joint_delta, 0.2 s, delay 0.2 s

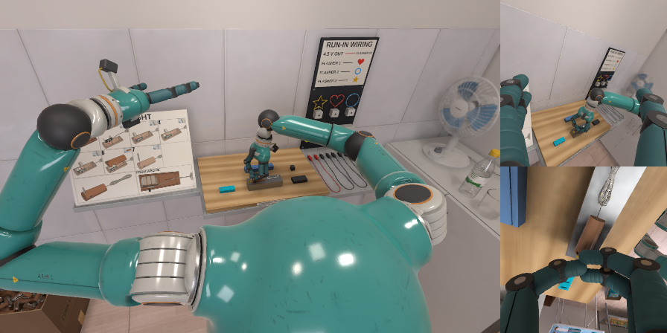R joints 90 39 -63 80 -92 85 34, 536 -41 70, -5 19 -98, -91 -40 -4, 0, tips 0 -5 128, 12 3 130, -12 3 129. L joints 42 71 39 138 -89 65 -47, 390 220 485, 76 -65 -7, -61 -74 29, 126, tips 0 75 145, 12 -74 147, -12 -74 147. Torso joints 447. Base. Camera -226 194 731, 76 -22 -61, -24 -97 5

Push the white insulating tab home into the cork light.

R554439446444471568529500t500503498i500496498m500498499 L501501499500500500501500 B500500500
